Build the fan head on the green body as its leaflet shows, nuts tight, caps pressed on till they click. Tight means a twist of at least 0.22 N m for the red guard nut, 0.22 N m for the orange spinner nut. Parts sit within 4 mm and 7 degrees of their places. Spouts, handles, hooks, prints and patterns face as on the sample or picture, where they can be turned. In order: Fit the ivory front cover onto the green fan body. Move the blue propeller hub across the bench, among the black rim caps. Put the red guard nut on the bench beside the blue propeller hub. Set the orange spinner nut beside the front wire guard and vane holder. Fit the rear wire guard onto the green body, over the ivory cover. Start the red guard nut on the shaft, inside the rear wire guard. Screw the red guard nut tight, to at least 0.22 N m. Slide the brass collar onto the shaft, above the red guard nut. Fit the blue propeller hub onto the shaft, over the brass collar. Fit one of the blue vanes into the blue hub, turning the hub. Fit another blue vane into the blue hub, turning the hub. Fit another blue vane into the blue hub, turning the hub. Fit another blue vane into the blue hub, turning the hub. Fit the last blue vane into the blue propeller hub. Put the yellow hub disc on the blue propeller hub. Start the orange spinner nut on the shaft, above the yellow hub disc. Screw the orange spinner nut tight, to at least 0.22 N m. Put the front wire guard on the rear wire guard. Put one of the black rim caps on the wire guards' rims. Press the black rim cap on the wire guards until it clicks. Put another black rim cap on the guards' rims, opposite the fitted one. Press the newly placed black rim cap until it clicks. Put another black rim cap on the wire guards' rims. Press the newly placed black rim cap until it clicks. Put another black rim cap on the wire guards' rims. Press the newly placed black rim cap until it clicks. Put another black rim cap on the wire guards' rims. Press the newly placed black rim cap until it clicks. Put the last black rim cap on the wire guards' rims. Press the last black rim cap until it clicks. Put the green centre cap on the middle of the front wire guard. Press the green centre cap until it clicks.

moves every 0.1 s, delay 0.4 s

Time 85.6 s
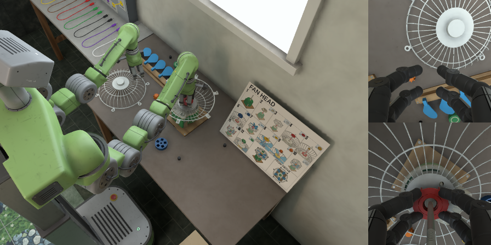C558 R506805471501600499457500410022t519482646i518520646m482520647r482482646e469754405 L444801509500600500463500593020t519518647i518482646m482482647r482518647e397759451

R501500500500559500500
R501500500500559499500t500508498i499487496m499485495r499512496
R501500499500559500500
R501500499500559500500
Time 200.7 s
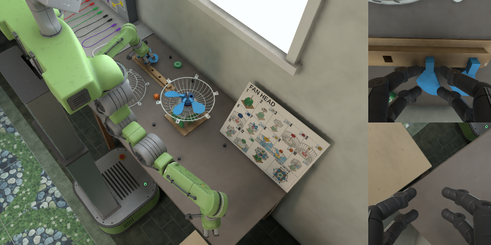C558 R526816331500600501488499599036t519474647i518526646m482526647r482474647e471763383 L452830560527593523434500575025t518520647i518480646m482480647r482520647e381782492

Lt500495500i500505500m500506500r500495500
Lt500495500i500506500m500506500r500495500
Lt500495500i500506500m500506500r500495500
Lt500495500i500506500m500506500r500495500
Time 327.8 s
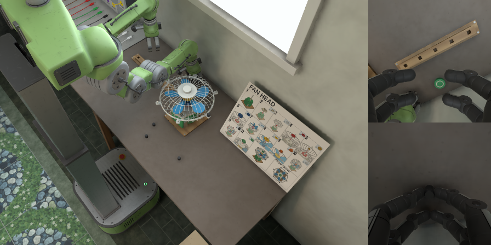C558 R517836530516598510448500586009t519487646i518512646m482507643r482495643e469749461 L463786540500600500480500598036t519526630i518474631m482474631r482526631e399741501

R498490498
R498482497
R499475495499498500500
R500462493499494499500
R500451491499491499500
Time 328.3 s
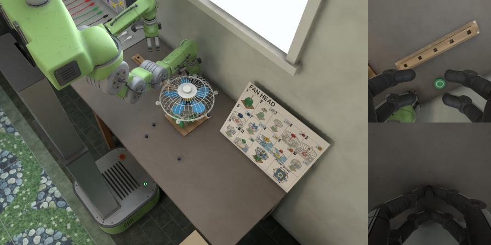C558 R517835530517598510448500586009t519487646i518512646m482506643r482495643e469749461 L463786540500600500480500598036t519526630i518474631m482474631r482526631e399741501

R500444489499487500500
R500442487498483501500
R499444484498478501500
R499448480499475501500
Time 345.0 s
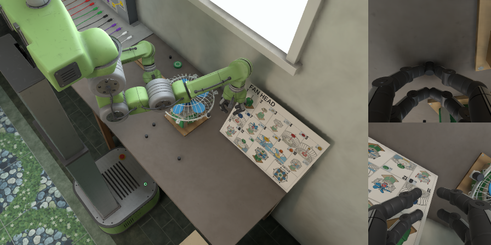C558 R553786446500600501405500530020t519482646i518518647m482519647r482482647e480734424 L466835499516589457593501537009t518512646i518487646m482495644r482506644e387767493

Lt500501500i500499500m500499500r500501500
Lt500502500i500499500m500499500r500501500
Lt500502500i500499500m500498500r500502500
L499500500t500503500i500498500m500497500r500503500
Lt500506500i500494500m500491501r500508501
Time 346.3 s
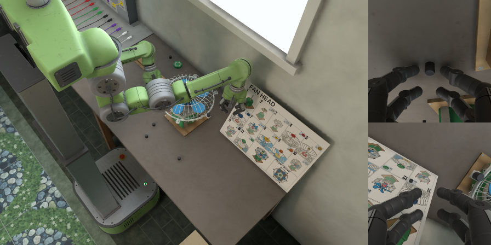C558 R553786446500600501405500530020t519482646i518518647m482519647r482482647e480734424 L466835499516589457593501537031t518523646i518476646m482481646r482519646e387767493

L501500497514500505500t500491497i500512496m500510496r500490496
L501499498511500504500t500503502i500496502m500491503r500509503
L500500499507500503500i500492503m500488504r500512504
L499500500504500502500t500506502i500491503
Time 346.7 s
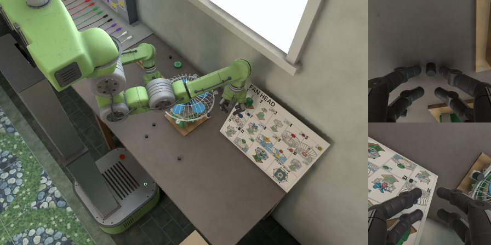C558 R553786446500600501405500530020t519482646i518518647m482519647r482482647e480734424 L466836499512595471593500537017t518517645i518484645m482489644r482511644e386767491

Lt500502501i500497501
hold
R498499500 Lt500499500
hold
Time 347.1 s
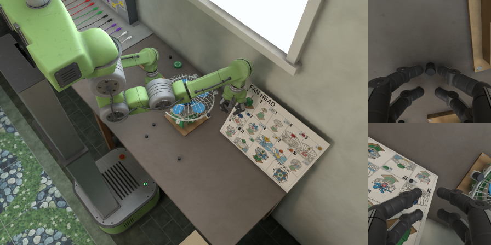C558 R553786446500600501405500530020t519482646i518518647m482519647r482482647e480734424 L466836499507598482593500537024t518520647i518480647m482482646r482518646e387766490

Lt500494500i500505500m500505500r500495500
hold
Lt500494500i500505500m500505500r500495500
Lt500495500i500505500m500505500r500495500
Li500505500m500505500r500495500
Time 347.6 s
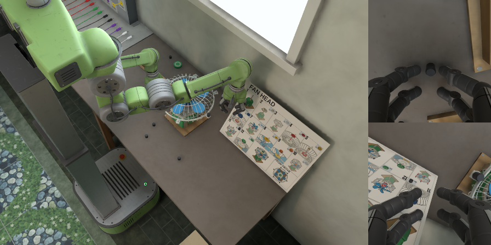C558 R553786446500600501405500530020t519482646i518518647m482519647r482482647e480734424 L466836499507598482593500537022t518519647i518481647m482481647r482519647e387766490

Lt500495497i500507497m500506497r500494497
Lt500490495i500514493m500512494r500489494
Lt500488494i500518491m500514493r500487493
Lt500487494i500518491m500512494r500489494
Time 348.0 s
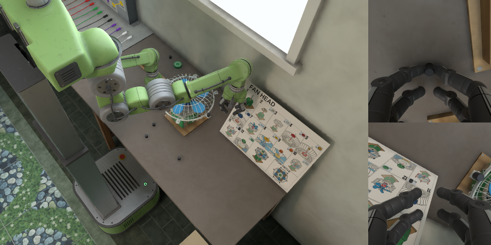C558 R553786446500600501405500530020t519482646i518518647m482519647r482482647e480734424 L466836499507598482593500537012t518513648i518485647m482488647r482512647e387766490

Lt500486494i500519492m500511495r500489495
Lm500511495
Lr500489495
hold
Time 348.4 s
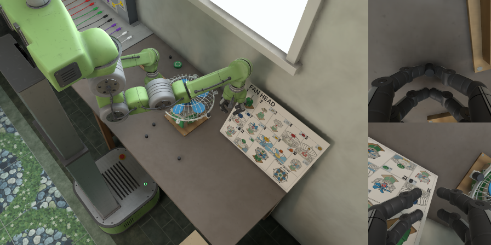C558 R553786446500600501405500530020t519482646i518518647m482519647r482482647e480734424 L466836499507598482593500537010t518512646i518487646m482495643r482506643e387766490

L499497500
L499493500
L497489500500497500500
L494488501500491502500
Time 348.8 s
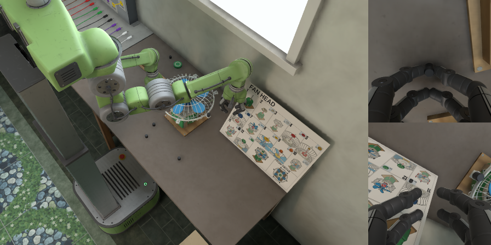C558 R553786446500600501405500530020t519482646i518518647m482519647r482482647e480734424 L466836499507598482593500537009t518512646i518486646m482495643r482506643e387766490

L490485502500481504500
L488480503501470507500
L488475504501461509500
L490472503502455509500
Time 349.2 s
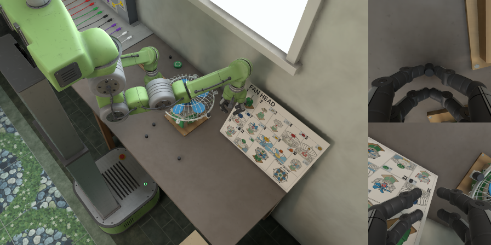C558 R553786446500600501405500530020t519482646i518518647m482519647r482482647e480734424 L466832499507598483591501542009t518512646i518486646m482495643r482506643e386766490

L493471502502452509500
L496471501503451509500
L499472501503451508500
L502472500504450507500
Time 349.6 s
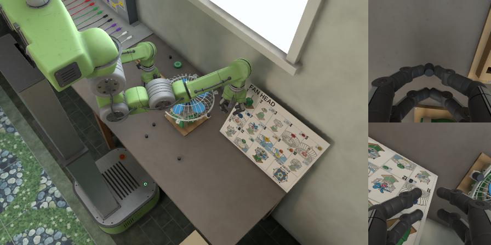C558 R553786446500600501405500530020t519482646i518518647m482519647r482482647e480734424 L461823501504599488558508581009t518512646i518486646m482495643r482506643e384762489

L504472499504450506500
L505473499504450505500
L507474498505450504500
L509473498506450504500
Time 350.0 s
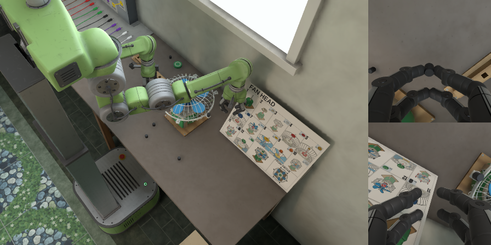C558 R553786446500600501405500530020t519482646i518518647m482519647r482482647e480734424 L461811501500600494492506599009t518512646i518486646m482495643r482506643e385755489

L511474498506450503500e519480501
L513475498507450502500e520486501
L514476498507450501500e522489500
Re501500500 L515477498508450501500e523487500
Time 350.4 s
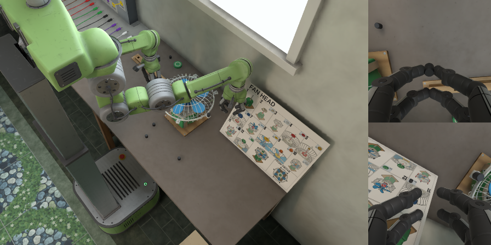C558 R553786446500600501405500530020t519482646i518518647m482519647r482482647e480734424 L464800501496600500429497570009t518512646i518486646m482495643r482506643e391746489

L517478498509450500500
L518481498509450499500e526484499
L518486499509454498500e525490499
L516493500509460498500
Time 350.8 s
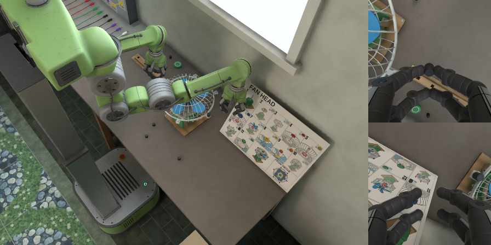C558 R553786446500600501405500530020t519482646i518518647m482519647r482482647e480734424 L470790500491599506401491507009t518512646i518486646m482495643r482506643e399740489

L512502500507471498500
L506511500504483498500
L501512500
L498507500
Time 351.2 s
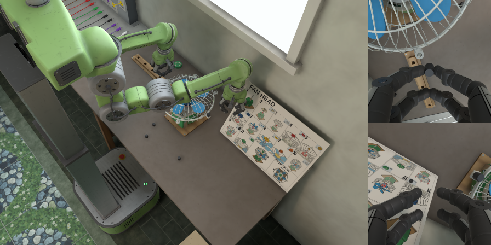C558 R553786446500600501405500530020t519482646i518518647m482519647r482482647e480734424 L478785500487598512417495445009t518512646i518486646m482495643r482506643e409734489

L498502500500500500500
hold
hold
hold
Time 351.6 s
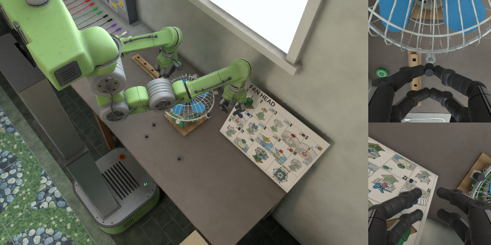C558 R553786446500600501405500530020t519482646i518518647m482519647r482482647e480734424 L480789500486598513426499433009t518512646i518486646m482495643r482506643e411735488

L498500500500500499500
L497502500
L497504499
L498505499500500499500
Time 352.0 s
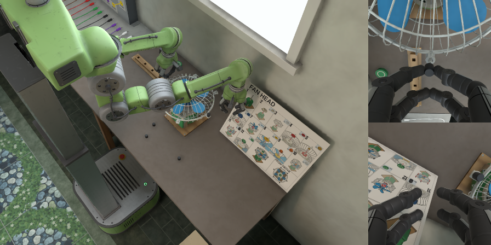C558 R553786446500600501405500530020t519482646i518518647m482519647r482482647e480734424 L480789500486598513426498433009t518512646i518486646m482495643r482506643e412735488

L498505499
L498505499
L498505499
L499505500
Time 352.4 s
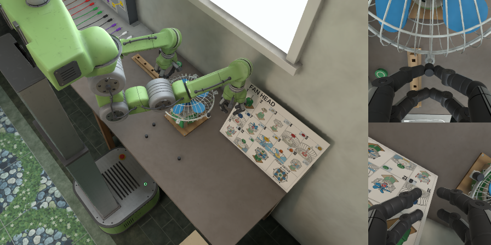C558 R553786446500600501405500530020t519482646i518518647m482519647r482482647e480734424 L479790499487598513426499433009t518512646i518486646m482495643r482506643e411736488

L499505500
L498505500
L498503500
hold
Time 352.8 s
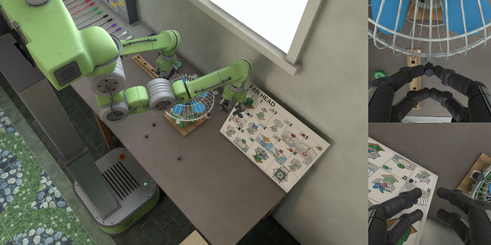C558 R553786446500600501405500530020t519482646i518518647m482519647r482482647e480734424 L479793499487598513426500433009t518512646i518486646m482495643r482506643e410738488

hold
Lt500490496i500515494m500508496r500491497
Lt500497499i500505498m500503499r500497499
Lt500501500i500499500m500499500r500501500
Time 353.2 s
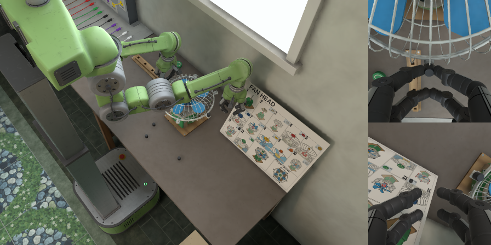C558 R553786446500600501405500530020t519482646i518518647m482519647r482482647e480734424 L479794499487598513426499433009t518512646i518486646m482495643r482506643e410738488

Li500499500m500499500
Lt500501500i500498500m500498500r500502500
Lt500502500i500498500m500498500r500502500
Lt500504500i500497500m500497500r500503500
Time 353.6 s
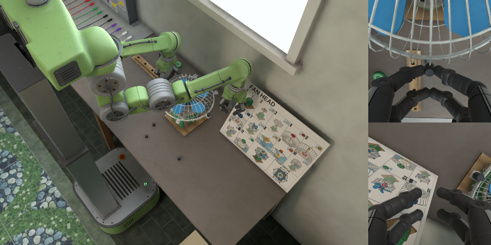C558 R553786446500600501405500530020t519482646i518518647m482519647r482482647e480734424 L479794499487598513426500433012t518513647i518485646m482494644r482507644e410738488

Lm500495501r500504501
Li500499500m500493502r500506502
Lt500501500m500493502r500506502
Lr500505502
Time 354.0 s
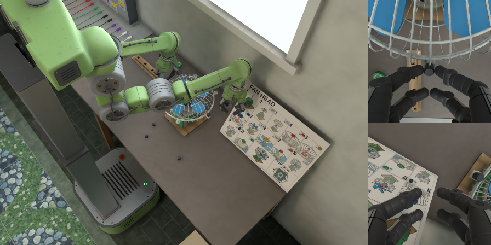C558 R553786446500600501405500530020t519482646i518518647m482519647r482482647e480734424 L479794499487598513426500433017t518516647i518483646m482491644r482509644e410738488

L499495500m500497501r500504501
L499490500m500498501
L499488500
L498490500
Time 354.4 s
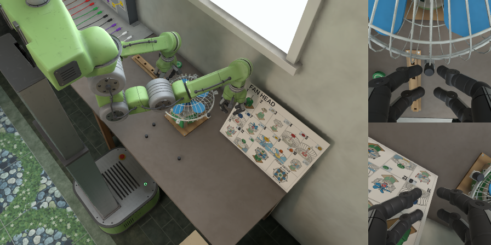C558 R553786446500600501405500530020t519482646i518518647m482519647r482482647e480734424 L479794499487598513426500433021t518518647i518481646m482484646r482516646e410738488

Lm500499500
hold
L498499501
hold
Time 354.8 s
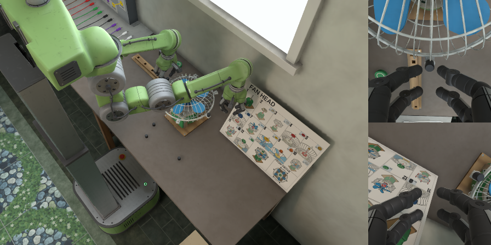C558 R553786446500600501405500530020t519482646i518518647m482519647r482482647e480734424 L479791499487598513426500433021t518518647i518481646m482482647r482518646e410736488

Lt500497500i500502500m500503500r500498500
Lt500495500i500505500m500505500r500496500
Lt500495500m500505500r500496500
Lt500495500i500505500m500505500r500496500
Lt500495500i500505500m500505500r500496500
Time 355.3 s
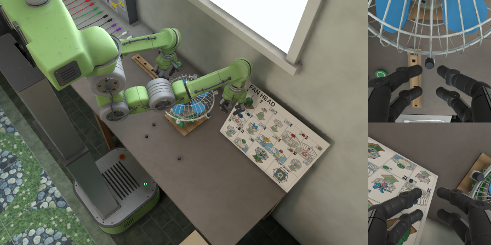C558 R553786446500600501405500530020t519482646i518518647m482519647r482482647e480734424 L479790499487598513426500433020t518517647i518482646m482482647r482518646e410736488

Lt500495500i500505500m500505500r500496500
Lt500495500i500505500m500505500r500496500
Lt500495500i500505500m500506500r500495500
Li500505500r500495500
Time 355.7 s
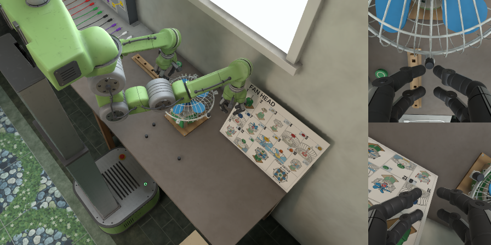C558 R553786446500600501405500530020t519482646i518518647m482519647r482482647e480734424 L479790499487598513426500433007t518510647i518488647m482488647r482513646e410736488

L499501500r500495500
L499503501t500496498i500505498m500504498r500497499
L499506502499500499500t500495498i500506497m500506497r500496498
L498508503t500494498i500507497m500507497r500495498
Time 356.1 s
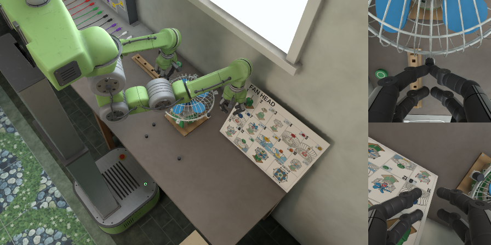C558 R553786446500600501405500530020t519482646i518518647m482519647r482482647e480734424 L479790499487598513426500433000t518506647i518492647m482494647r482508647e410736488

L497511504t500492497i500511496m500510496r500491496
L495513505i500511495
L495515504
L494516504
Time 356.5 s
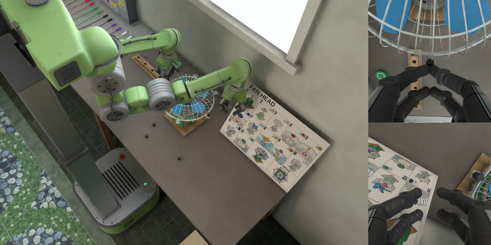C558 R553786446500600501405500530020t519482646i518518647m482519647r482482647e480734424 L480791500489599512426500433000t518506647i518492647m482495647r482507647e410737489

L493516504
L493517505
L495513504t500492497i500515495m500511495r500490496
L496509503
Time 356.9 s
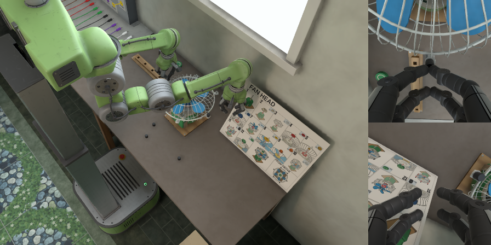C558 R553786445500600501405500530020t519482646i518518647m482519647r482482647e480734424 L480792500491599512426501433000t518505647i518490647m482495647r482507647e410738489

L497504501
L496500499502499503500
L496496498t500490496i500516493m500512494r500488494
L496494498t500489495i500518492m500514493r500487493
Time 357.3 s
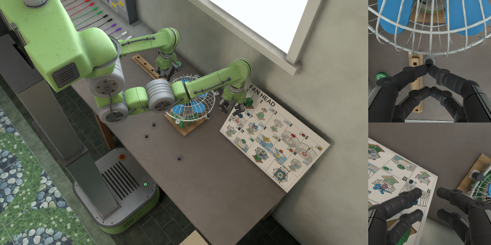C558 R553786445500600501405500530020t519482646i518518647m482519647r482482647e480734424 L480792500490599511426500433000t518505647i518490647m482496647r482507647e410738489

Li500518492m500513494r500487494
L497497499t500495497i500512495m500509496r500491496
Lt500494497i500513494m500511495r500490496
Lt500492496i500515493m500513494r500488495
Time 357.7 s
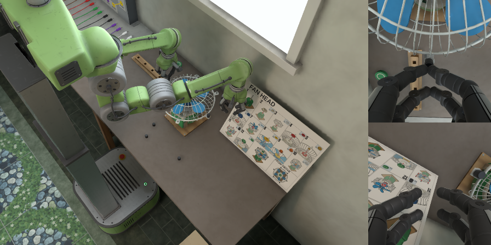C558 R554786446500600500405500530020t519482646i518518647m482519647r482482647e480734424 L480790500488598513427500432000t518503646i518492647m482496647r482507646e410736489

Li500516493m500514493r500487494
hold
hold
L498500500t500494497i500511495m500509496r500491496
